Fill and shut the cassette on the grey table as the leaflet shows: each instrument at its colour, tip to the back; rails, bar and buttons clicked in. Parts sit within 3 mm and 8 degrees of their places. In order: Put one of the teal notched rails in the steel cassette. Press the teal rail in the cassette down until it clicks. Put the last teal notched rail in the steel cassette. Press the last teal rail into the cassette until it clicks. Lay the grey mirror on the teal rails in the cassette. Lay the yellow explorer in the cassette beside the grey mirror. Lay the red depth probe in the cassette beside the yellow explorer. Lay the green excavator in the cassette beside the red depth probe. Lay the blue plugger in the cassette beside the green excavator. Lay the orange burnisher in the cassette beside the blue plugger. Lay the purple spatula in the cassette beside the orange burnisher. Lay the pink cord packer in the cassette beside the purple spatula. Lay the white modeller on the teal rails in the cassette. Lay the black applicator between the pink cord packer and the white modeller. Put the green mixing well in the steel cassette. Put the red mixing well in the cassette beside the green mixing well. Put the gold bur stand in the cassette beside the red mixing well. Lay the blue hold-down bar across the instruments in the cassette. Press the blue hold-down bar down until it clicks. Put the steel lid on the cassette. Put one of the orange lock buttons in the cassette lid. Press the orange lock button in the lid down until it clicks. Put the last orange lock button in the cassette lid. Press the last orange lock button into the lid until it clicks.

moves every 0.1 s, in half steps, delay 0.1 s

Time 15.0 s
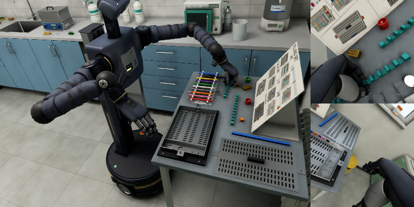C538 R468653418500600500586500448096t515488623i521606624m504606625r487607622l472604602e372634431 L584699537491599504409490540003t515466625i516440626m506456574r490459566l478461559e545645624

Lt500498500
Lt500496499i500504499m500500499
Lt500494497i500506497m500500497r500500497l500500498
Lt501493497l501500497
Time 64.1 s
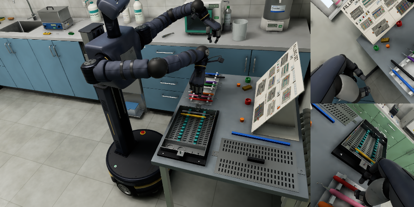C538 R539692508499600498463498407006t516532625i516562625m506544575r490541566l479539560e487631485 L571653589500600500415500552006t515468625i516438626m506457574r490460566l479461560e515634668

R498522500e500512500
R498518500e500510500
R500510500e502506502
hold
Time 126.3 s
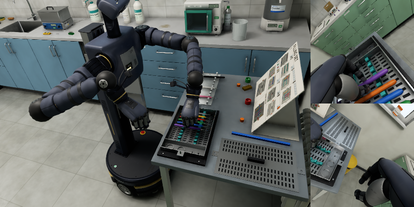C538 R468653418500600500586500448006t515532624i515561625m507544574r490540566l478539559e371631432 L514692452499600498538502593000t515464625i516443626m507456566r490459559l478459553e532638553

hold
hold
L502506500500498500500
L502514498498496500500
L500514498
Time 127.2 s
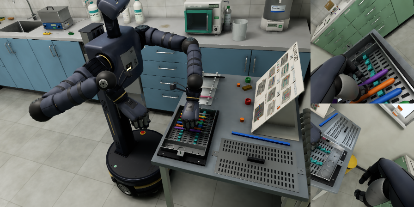C538 R468653418500600500586500448006t515532624i515561625m507544574r490540566l478539559e371631432 L514696452499600497536503593000t515464625i516443626m507456566r490459559l478459553e532641553

Lt500501500i500499500r500501500
Lt500503500i500498500r500501501
Lt500504500i500497500
Lt500505500i499496499
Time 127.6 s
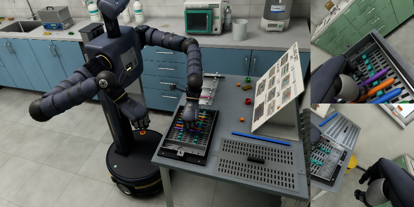C538 R468653418500600500586500448006t515532624i515561625m507544574r490540566l478539559e371631432 L514696452499600497536503593001t515465624i516441626m507456566r490459559l478459553e532641553

Li499497500
Lt500506501
Lt500506501
Lt500507501
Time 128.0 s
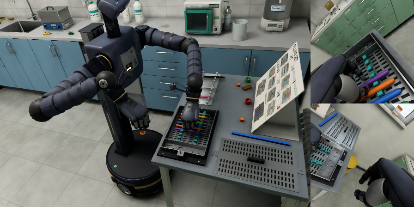C538 R468653418500600500586500448006t515532624i515561625m507544574r490540566l478539559e371631432 L514696451499600497536503593004t515466624i515438626m507456565r490459559l478459553e532641553

L502498502
L502496502t500508502
L502494502
Lt500507502
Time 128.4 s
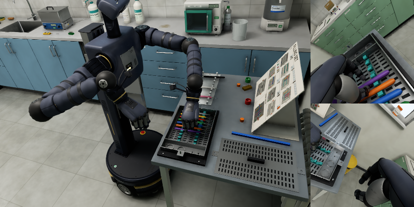C538 R468653418500600500586500448006t515532624i515561625m507544574r490540566l478539559e371631432 L514696451499600497536503593006t515468624i515438626m507456565r490459559l478459553e532640553

hold
Lt500506501
hold
hold
L500486502t500506501
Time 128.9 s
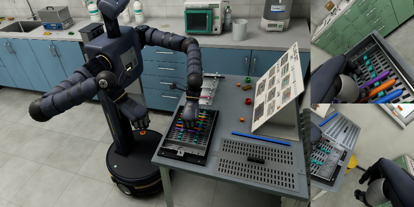C538 R468653418500600500586500448006t515532624i515561625m507544574r490540566l478539559e371631432 L514695451499600497536503593008t515470625i515438626m507456565r490459559l478459553e532640553

L501472504
L504462513t500501500i500499500m500500502r500500501l500500501
L510462528502500500500t500495499i500500499m500502503r500500502
L521466552t500494499m500502504l501502503e529468549
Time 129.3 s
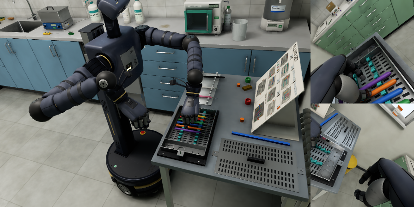C538 R468653418500600500586500448006t515532624i515561625m507544574r490540566l478539559e371631432 L515688454499600498536503593011t515473625i515437626m507457567r490459560l478459553e535636556

L528472575502500500500m500502504r500500502l501502503
L535482592502500498500t500497499m500500502r500500502l501502503
L538488599504502499500m500500502l500500502
L540492601i500501500m500499502r500500502l500500502e533490596
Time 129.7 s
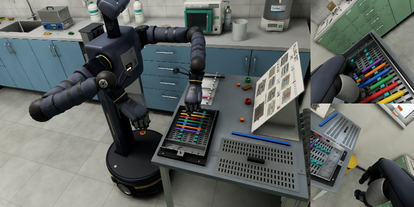C538 R468653418500600500586500448006t515532624i515561625m507544574r490540566l478539559e371631432 L523683473500600499536501593005t516468624i515438625m507458570r490459563l479462557e543632574

L538496600504502501500r500500502
L538500600l500500502
L538502600504500501500m499499502r500500502
L538506599504500499500e507498594
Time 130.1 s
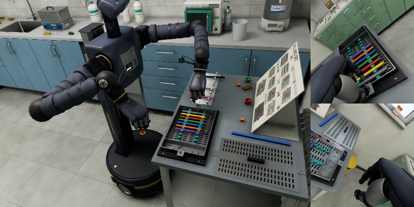C538 R468653418500600500586500448006t515532624i515561625m507544574r490540566l478539559e371631432 L531683495501600501537499593005t516468624i515438625m507458572r490459565l479461559e548632596

L535508592
L529512577504502501500m500499501r500501501
L524514560
L516516541
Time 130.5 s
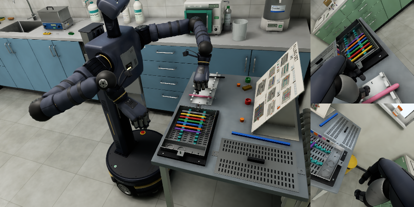C538 R468653418500600500586500448006t515532624i515561625m507544574r490540566l478539559e371631432 L538685513501600502537498593005t516468624i515439625m506457574r491460566l479461559e548633612

L508516525
L505508511
L502502502
hold
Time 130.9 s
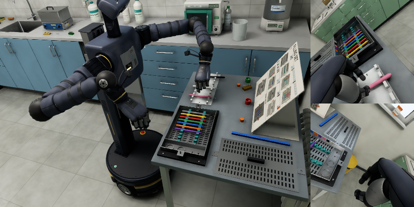C538 R468653418500600500586500448006t515532624i515561625m507544574r490540566l478539559e371631432 L539688516501600503537497593005t516468624i515439625m506456574r491460566l479461559e547635615

hold
L502520498
L502538498502500498500
L502538500e501510494
L500530500e500506500
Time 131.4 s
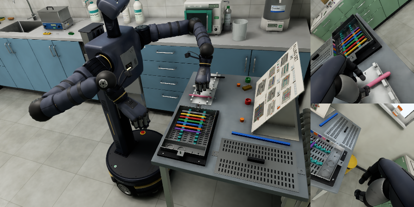C538 R468653418500600500586500448006t515532624i515561625m507544574r490540566l478539559e371631432 L539693516501600504538496593005t516468624i515439625m506456574r491460566l479461559e548637614

L500522500e500506500
L500518500
L500510500
hold
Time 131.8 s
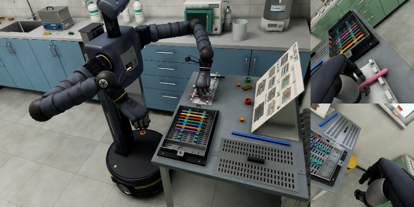C538 R468653418500600500586500448006t515532624i515561625m507544574r490540566l478539559e371631432 L540698516502600504537496593005t516468624i515439625m506456574r491460566l479461559e548638614

hold
Lt499498500i500503500
Lt499497500i500504500
hold
Lt500497500i501504500
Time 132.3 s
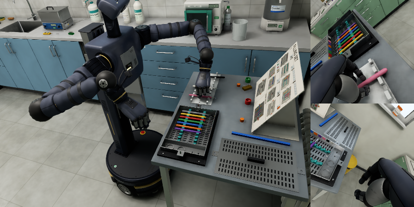C538 R468653418500600500586500448006t515532624i515561625m507544574r490540566l478539559e371631432 L539698516502600504537496593003t515467624i516441625m506456574r491460566l479461559e548638614

Lt500497501i500499500
Lt500499501i500499500
Lt500498499i500505498m500500499r500500499
Lt501496498i501508498m500500497r500500497l500499498
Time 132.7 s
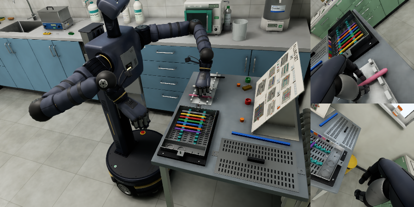C538 R468653418500600500586500448006t515532624i515561625m507544574r490540566l478539559e371631432 L539697516502600504537496593001t515465625i516441626m506456574r491460566l479461559e548638614

Lt501495498l501500497
Lt501494498i501507498m500500497r500500497
Lm500500497r500500497l501499498
Lm500500497l500500498
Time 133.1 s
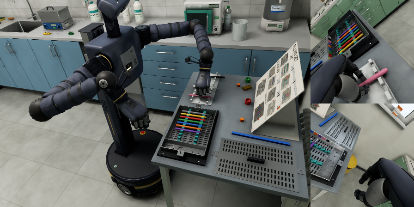C538 R468653418500600500586500448006t515532624i515561625m507544574r490540566l478539559e371631432 L539698516502600504537496593000t515464624i516443625m506456570r491460562l479461556e548638614

Lm500500497r499500497
L500498500m500500497r499499498l500499498
L500486500
L500472500
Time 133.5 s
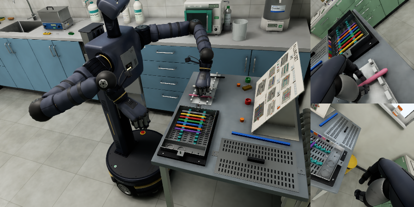C538 R468653418500600500586500448006t515532624i515561625m507544574r490540566l478539559e371631432 L539697516502600504537496593000t515464624i516443625m506456567r490460560l479460554e548638614

L497462493m500500498r500499499l500499499
L493458481
L484460457498500500500
L475468436e504480442
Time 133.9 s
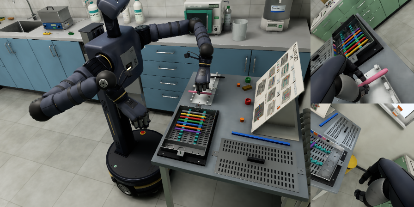C538 R468653418500600500586500448006t515532624i515561625m507544574r490540566l478539559e371631432 L538688511502600503537497593000t515464624i516443625m506456565r490459559l478459553e548634610

L467476418498500502500e503484426
L465482410e498486415
L463488408498500500500
L463490408496500499500
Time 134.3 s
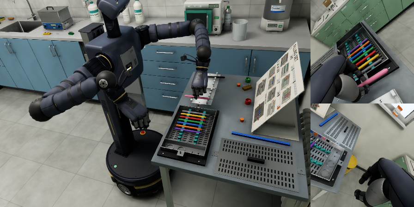C538 R468653418500600500586500448006t515532624i515561625m507544574r490540566l478539559e371631432 L531684494501600502537498593000t515464624i516443625m506456565r490459559l478459553e548631596

L463494408
L465498408498500502500e476500412
L463502408496500501500e470498411
L463504408
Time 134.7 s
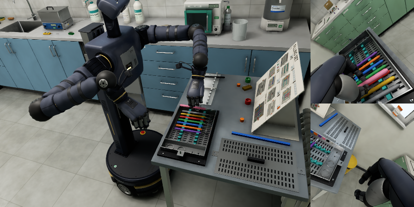C538 R468653418500600500586500448006t515532624i515561625m507544574r490540566l478539559e371631432 L522683471500600500538500593000t515464624i516443625m506456565r490459559l478459553e542631571

L465508410496500499500
L466510416
L472514427496500499500
L478518440
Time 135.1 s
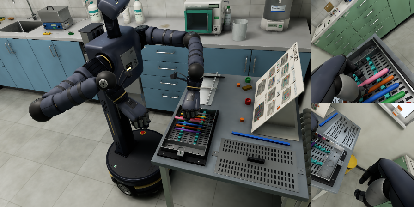C538 R468653418500600500586500448006t515532624i515561625m507544574r490540566l478539559e371631432 L515685454499600499538501593000t515464624i516443625m506456565r490459559l478459553e535634557

L485526462
L493530479e483512479
L499528492
L500522500
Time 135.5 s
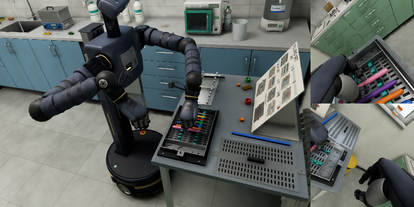C538 R468653418500600500586500448006t515532624i515561625m507544574r490540566l478539559e371631432 L512691446500600498538502593000t515464624i516443625m506456565r490459559l478459553e528638548

L500512502
hold
hold
L500508500500498500500
